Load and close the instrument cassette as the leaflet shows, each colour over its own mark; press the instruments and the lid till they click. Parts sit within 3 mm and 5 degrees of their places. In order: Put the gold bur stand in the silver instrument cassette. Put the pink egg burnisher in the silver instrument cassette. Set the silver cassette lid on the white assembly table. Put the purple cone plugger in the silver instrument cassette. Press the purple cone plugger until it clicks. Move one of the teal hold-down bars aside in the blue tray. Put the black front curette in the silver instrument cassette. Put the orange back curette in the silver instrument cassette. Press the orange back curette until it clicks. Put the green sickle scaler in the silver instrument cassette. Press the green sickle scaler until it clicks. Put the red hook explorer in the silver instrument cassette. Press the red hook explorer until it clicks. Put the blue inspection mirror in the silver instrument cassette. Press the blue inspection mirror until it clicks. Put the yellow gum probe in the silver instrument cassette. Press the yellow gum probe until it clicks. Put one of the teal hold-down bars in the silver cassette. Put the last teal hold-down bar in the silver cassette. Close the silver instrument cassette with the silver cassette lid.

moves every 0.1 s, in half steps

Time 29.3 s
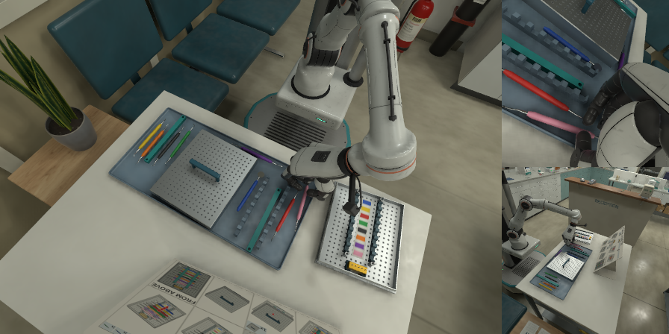C562 R541671320512599494416513553001t525550655i525583657m509561605r486557594l470555584e569585413

Rt500504500
Rt500504500i501495500
R501500502t500499500i500499501
Rt500501499i500498499m500500499r500500499
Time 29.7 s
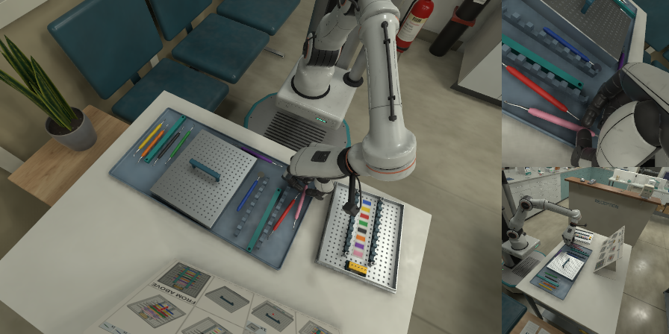C562 R541671320512599494416513553000t525553655i526579657m509561605r486557594l470555584e569585413

Rt500504497i500496497m500500496r500500496l500501497
Rt501507496i501494496m500499495l501500496
R501498502m500500495r500500496l501501496
R501486502t500507497m500500495r500500496l501501496
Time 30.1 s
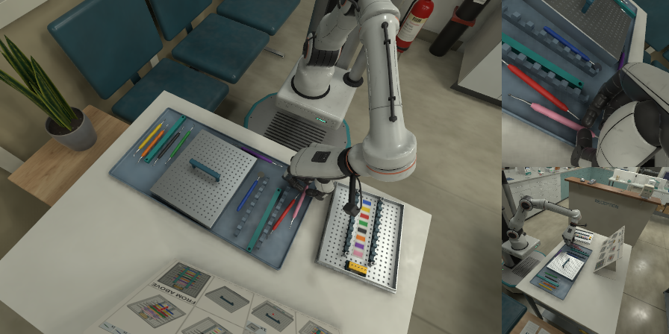C562 R542671320512599494416513553000t525553654i526579656m509561599r486557589l470556580e569585413

R501470502i501493497m500500495r500500496
R505456493501488502500m500500496r500501496l500501497
R512450480503474505500m500500496r499501496l500501497
R521456467503460510500m500500496r499501496l500501497
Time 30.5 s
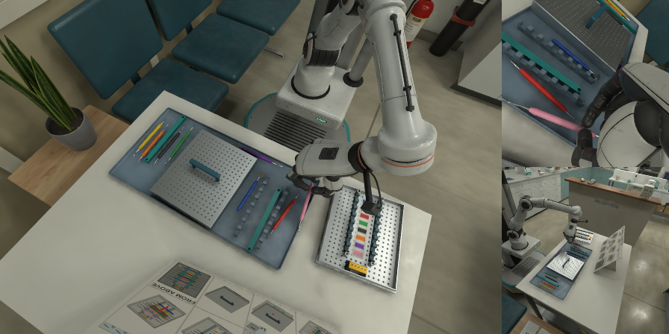C562 R543662317510599497410510542000t524554654i526578656m509561594r486558584l470558576e570585413

R528466459502448513500
R532476453501440515500m500501497r500501497l500501497
R534484452499438516500
R532492452498440514500m500502498r500502498
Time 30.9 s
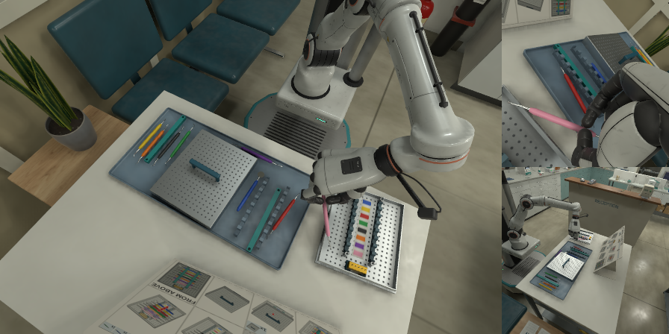C562 R550658306499600502400499499000t524554654i526578656m510562590r486558580l469559573e574585414

R532494452496440513500
R533498454493440513500
R533498454490440512500r499502499
R535498453490440512500
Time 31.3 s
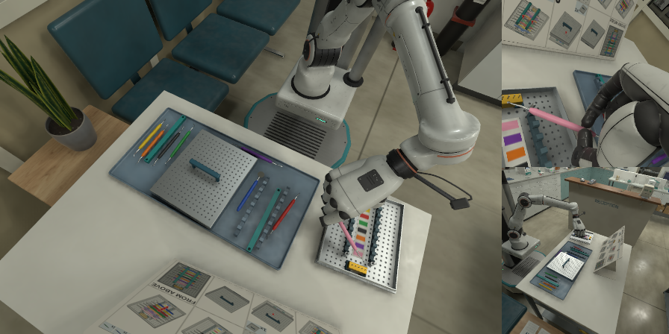C562 R556658295490599497411490456000t524554654i526578657m509564589r486561579l469559572e576582418

R532500452488440511500
R533504454487438509500
R530506458487440509500
R528508461486448507500
